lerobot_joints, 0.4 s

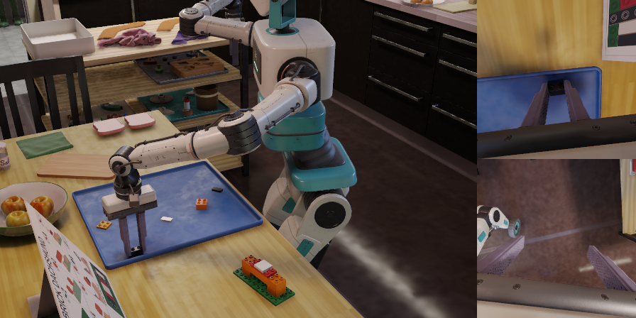R joints 96 18 77 108 -99 -99 -128, 170 -603 977, 0 0 -100, 0 -100 0, 128. L joints 87 55 -106 76 93 -72 -46, 516 407 785, 0 0 -100, 91 41 0, 30. Torso joints 328. Base. Camera 336 1656 1682, -7 -88 -46, -100 9 -2
{"right_j1.pos": 96.0, "right_j2.pos": 18.3, "right_j3.pos": 77.0, "right_j4.pos": 108.2, "right_j5.pos": -99.0, "right_j6.pos": -98.7, "right_j7.pos": -127.8, "right_grip.pos": 100, "left_j1.pos": 86.9, "left_j2.pos": 55.3, "left_j3.pos": -106.0, "left_j4.pos": 75.5, "left_j5.pos": 93.0, "left_j6.pos": -71.6, "left_j7.pos": -46.1, "left_grip.pos": 24, "t1.pos": 328.2, "forward.pos": 0.0, "left.pos": 0.0, "turn_left.pos": 0.0}

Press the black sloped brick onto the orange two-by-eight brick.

{"right_j1.pos": 96.0, "right_j2.pos": 18.3, "right_j3.pos": 76.9, "right_j4.pos": 108.2, "right_j5.pos": -99.0, "right_j6.pos": -98.7, "right_j7.pos": -127.9, "right_grip.pos": 100, "left_j1.pos": 89.6, "left_j2.pos": 58.1, "left_j3.pos": -104.9, "left_j4.pos": 79.0, "left_j5.pos": 92.8, "left_j6.pos": -75.0, "left_j7.pos": -45.5, "left_grip.pos": 0, "t1.pos": 328.3, "forward.pos": 0.0, "left.pos": 0.1, "turn_left.pos": 0.0}
